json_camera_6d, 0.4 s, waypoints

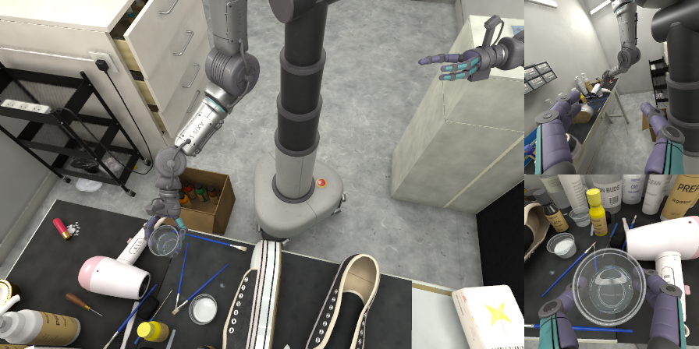R -204 143 644, -11 99 12, -98 -13 13, 47, tips 0 -32 96, 8 27 97, -8 27 97. L 310 -193 549, -99 16 5, -5 -56 83, 63, tips 0 37 96, 8 -37 97, -8 -37 97. Camera 689, -5 -51 -86
{"right": {"position": [-0.204, 0.143, 0.644], "rotation": [-0.146, 0.101, -0.984, -0.983, -0.127, 0.133], "gripper": 0.047, "thumb": [0.000, -0.032, 0.096], "index": [0.008, 0.027, 0.097], "middle": [-0.008, 0.027, 0.097]}, "left": {"position": [0.310, -0.193, 0.549], "rotation": [-0.158, -0.814, -0.559, -0.048, -0.559, 0.828], "gripper": 0.063, "thumb": [0.000, 0.037, 0.096], "index": [0.008, -0.037, 0.097], "middle": [-0.008, -0.037, 0.097]}}

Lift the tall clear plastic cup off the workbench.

{"right": {"position": [-0.171, 0.118, 0.626], "rotation": [-0.056, 0.107, -0.993, -0.998, 0.005, 0.057], "gripper": 0.032, "thumb": [0.000, -0.024, 0.096], "index": [0.008, 0.020, 0.096], "middle": [-0.008, 0.021, 0.096]}, "left": {"position": [0.310, -0.194, 0.549], "rotation": [-0.158, -0.814, -0.558, -0.048, -0.559, 0.828], "gripper": 0.060, "thumb": [0.000, 0.037, 0.096], "index": [0.008, -0.034, 0.096], "middle": [-0.008, -0.034, 0.096]}}
